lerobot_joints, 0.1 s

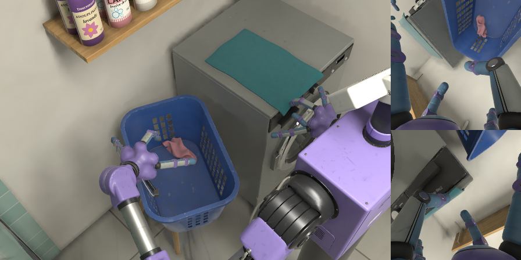R joints -49 18 131 -26 -15 44, 425 -288 876, 94 5 -32, 32 9 94, 40, tips 0 -30 179, 146 0 157, 0 29 179, -146 0 157. L joints 4 46 108 111 -80 -26, 581 270 999, 41 -71 -57, -29 49 -82, 59, tips 0 39 179, 144 0 160, 0 -39 179, -144 0 160. Camera -157 644 2226, 47 -35 -81, -65 -76 -5
{"right_j1.pos": -49.2, "right_j2.pos": 18.1, "right_j3.pos": 130.8, "right_j4.pos": -26.3, "right_j5.pos": -14.6, "right_j6.pos": 43.8, "right_grip.pos": 20, "right_thumb_x.pos": 0.0, "right_thumb_y.pos": -30.2, "right_thumb_z.pos": 179.1, "right_index_x.pos": 145.7, "right_index_y.pos": 0.0, "right_index_z.pos": 157.5, "right_middle_x.pos": -0.1, "right_middle_y.pos": 29.4, "right_middle_z.pos": 178.7, "right_ring_x.pos": -145.7, "right_ring_y.pos": 0.0, "right_ring_z.pos": 157.5, "left_j1.pos": 3.7, "left_j2.pos": 46.3, "left_j3.pos": 108.4, "left_j4.pos": 111.4, "left_j5.pos": -79.7, "left_j6.pos": -25.9, "left_grip.pos": 30, "left_thumb_x.pos": 0.0, "left_thumb_y.pos": 39.5, "left_thumb_z.pos": 178.9, "left_index_x.pos": 143.6, "left_index_y.pos": 0.0, "left_index_z.pos": 159.8, "left_middle_x.pos": 0.0, "left_middle_y.pos": -39.5, "left_middle_z.pos": 178.7, "left_ring_x.pos": -143.6, "left_ring_y.pos": 0.0, "left_ring_z.pos": 159.8}

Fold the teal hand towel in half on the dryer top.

{"right_j1.pos": -48.6, "right_j2.pos": 12.3, "right_j3.pos": 126.4, "right_j4.pos": -35.7, "right_j5.pos": -6.5, "right_j6.pos": 43.4, "right_grip.pos": 20, "right_thumb_x.pos": 0.0, "right_thumb_y.pos": -30.0, "right_thumb_z.pos": 179.0, "right_index_x.pos": 145.8, "right_index_y.pos": 0.0, "right_index_z.pos": 157.4, "right_middle_x.pos": -0.1, "right_middle_y.pos": 29.3, "right_middle_z.pos": 178.9, "right_ring_x.pos": -145.8, "right_ring_y.pos": 0.0, "right_ring_z.pos": 157.4, "left_j1.pos": 3.7, "left_j2.pos": 46.3, "left_j3.pos": 108.4, "left_j4.pos": 111.4, "left_j5.pos": -79.8, "left_j6.pos": -25.9, "left_grip.pos": 30, "left_thumb_x.pos": 0.0, "left_thumb_y.pos": 39.5, "left_thumb_z.pos": 179.0, "left_index_x.pos": 146.5, "left_index_y.pos": 0.0, "left_index_z.pos": 157.0, "left_middle_x.pos": 0.0, "left_middle_y.pos": -39.8, "left_middle_z.pos": 178.8, "left_ring_x.pos": -146.4, "left_ring_y.pos": 0.0, "left_ring_z.pos": 157.0}
